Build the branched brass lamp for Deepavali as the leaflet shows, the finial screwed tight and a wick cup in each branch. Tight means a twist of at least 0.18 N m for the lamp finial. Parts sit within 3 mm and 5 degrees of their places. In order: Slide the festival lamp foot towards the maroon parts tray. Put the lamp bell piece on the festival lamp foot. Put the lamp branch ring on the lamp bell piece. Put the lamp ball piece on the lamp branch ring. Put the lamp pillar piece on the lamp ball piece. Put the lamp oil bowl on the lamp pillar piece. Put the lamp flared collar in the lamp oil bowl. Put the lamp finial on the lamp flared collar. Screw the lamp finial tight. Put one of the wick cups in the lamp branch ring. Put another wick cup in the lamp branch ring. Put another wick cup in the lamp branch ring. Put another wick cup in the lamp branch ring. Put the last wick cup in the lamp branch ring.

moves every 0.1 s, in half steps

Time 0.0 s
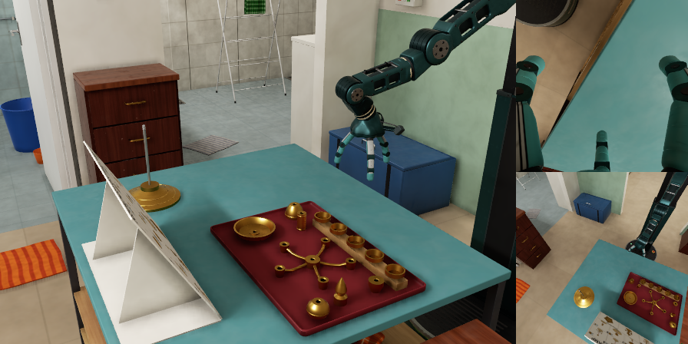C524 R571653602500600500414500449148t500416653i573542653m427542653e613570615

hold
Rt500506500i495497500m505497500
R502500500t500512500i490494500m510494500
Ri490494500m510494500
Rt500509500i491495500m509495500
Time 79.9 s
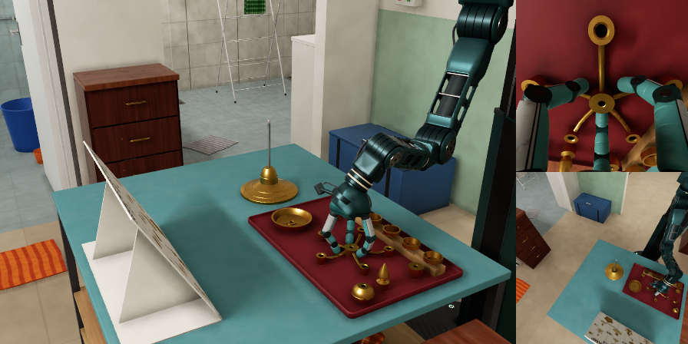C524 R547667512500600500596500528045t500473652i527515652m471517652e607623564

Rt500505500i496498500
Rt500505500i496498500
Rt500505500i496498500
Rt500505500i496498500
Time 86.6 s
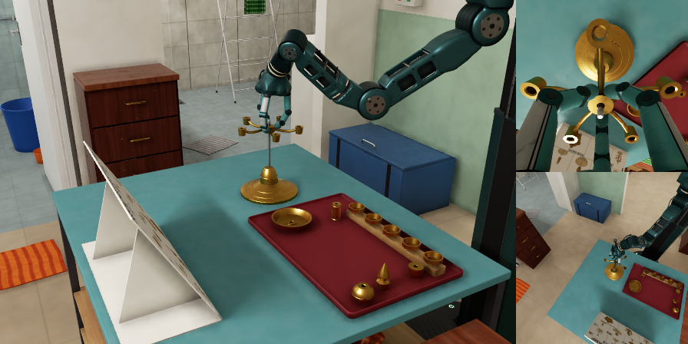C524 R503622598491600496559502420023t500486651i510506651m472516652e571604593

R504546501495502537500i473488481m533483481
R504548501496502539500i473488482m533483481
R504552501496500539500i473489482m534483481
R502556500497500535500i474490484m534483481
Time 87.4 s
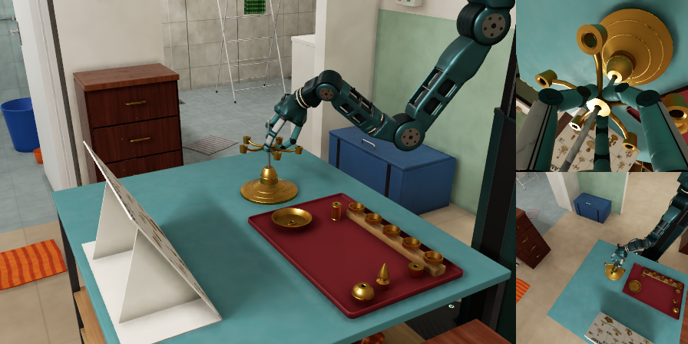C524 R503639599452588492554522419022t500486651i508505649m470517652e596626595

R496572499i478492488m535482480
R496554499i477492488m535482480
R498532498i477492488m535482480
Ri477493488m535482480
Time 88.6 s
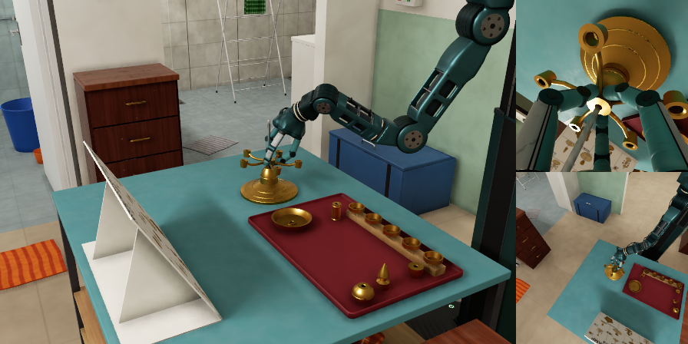C524 R503647599456589493555521419022t500487651i509505650m470517652e598627595

Rt499519489i478494489m535481479
Rt499519489i477494489m535481479
Rt499518489i479493489m534482481
R498502500t500509496i489497496m518491493
Rt500499500i499500500m501500500
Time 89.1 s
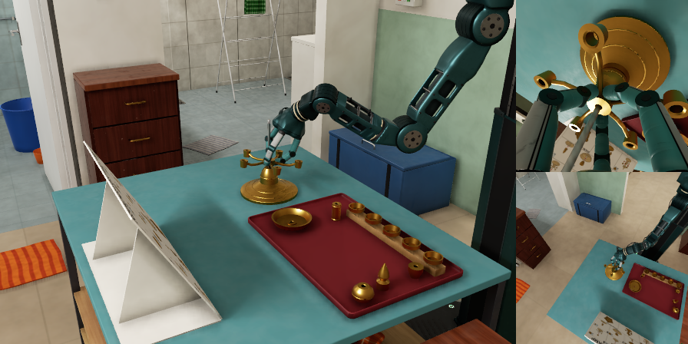C524 R503647599456589493555521419023t500486651i509505650m470517652e598627595

Ri501500500m499500500
R498502500t500499500i501501500m499501500
Rt500498499i501501499m499501499
Rt500497500i501501499m498501500
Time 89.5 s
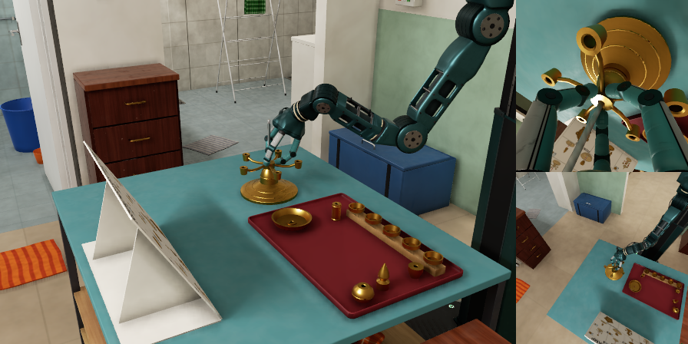C524 R503647599455589493555521419028t500484651i512507651m468518652e598627595

Rt500486501i513507500m493504500
Rt500481501i523513500m488507500
Rt500480501i523513501m487507500
Ri514508501m492505500
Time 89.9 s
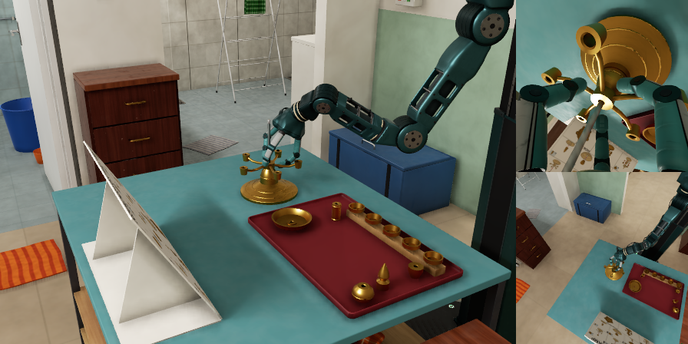C524 R503647599455589493555521419061t500466652i530517651m458524652e598627595

Ri505503501m498501500
Rm502499500
Rt500499500m503498500
Rm504498500
Rm504498500
Rm504498500
Rm504497500
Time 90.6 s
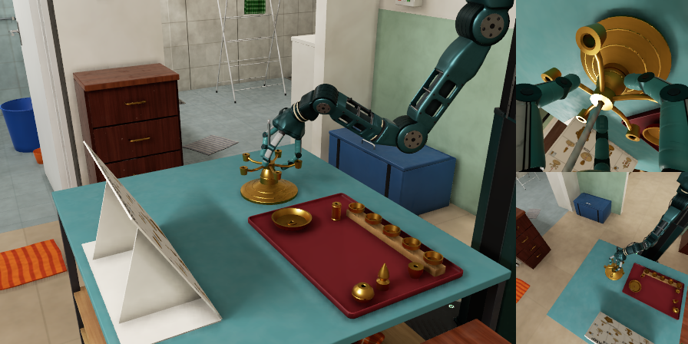C524 R503648599455589493555521419068t500460652i535520652m461523652e598627595

Rm505497500
hold
R500500500500502498500
hold
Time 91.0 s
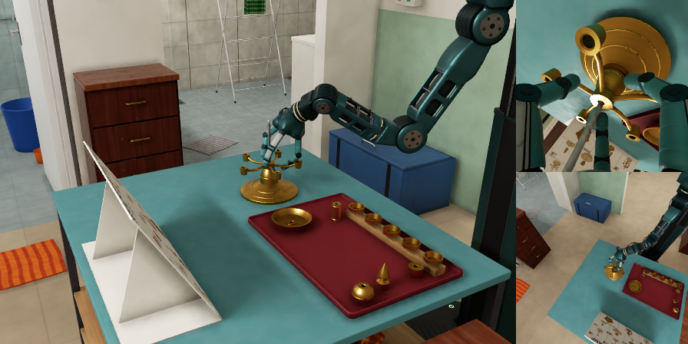C524 R503647599456589493554520419065t500460652i535520652m465520652e598627595

hold
R502498500
R512484500
R522468501t500502500i498499500m502499500
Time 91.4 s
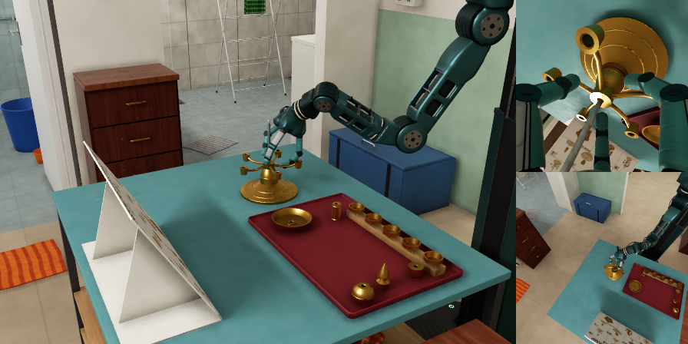C524 R505645599456589493554520419065t500460652i535520652m465520652e598627595

R520454497502496500500t500505500i496498500m504498500
R511446490504492497500m504498500
R486446476505484495500t500503499i495497499m505497499
R468454460509478493500t500510497i486492496m514492496
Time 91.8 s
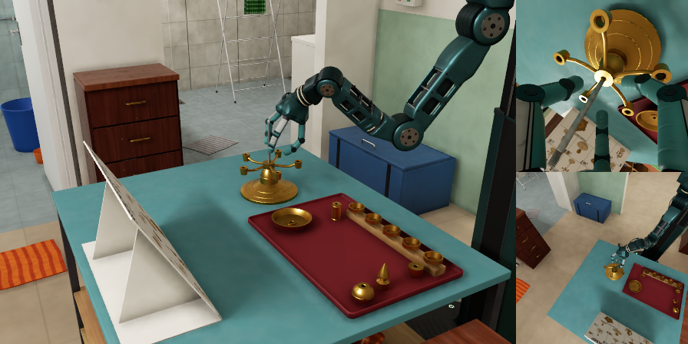C524 R505635596458590492561522424054t500465652i531518652m470518652e595625594

R464466449511474490500t500502500i497499500m503498500
R475476441511472490500t500498501i502501501m498501501
R495488422509468493500
R512498403509464493500t500497501
